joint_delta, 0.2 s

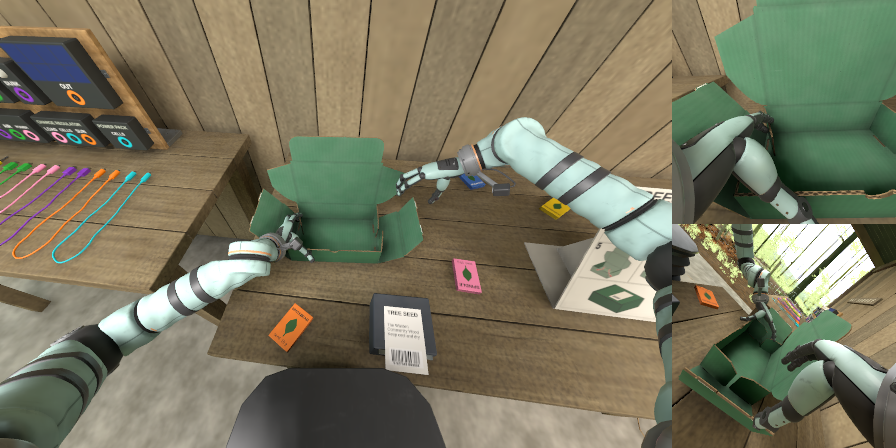R joints 60 63 -45 87 142 -74 -40, 534 -194 169, 3 26 -96, 12 96 26, 70, tips 12 -2 104, 18 81 105, 3 80 105. L joints 31 40 -43 120 30 -72 120, 486 73 56, 21 -63 -75, -95 -32 0, 81, tips 13 31 89, 21 -113 88, 2 -110 91. Torso joints 222. Base. Head 0 44. Camera 151 -2 557, 61 0 -79, 0 -100 0

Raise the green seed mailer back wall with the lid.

R512470506421530460468500t500500500i500500500m500500500 L496499499495494509500500t498500500i483507502m510499499 B500500500
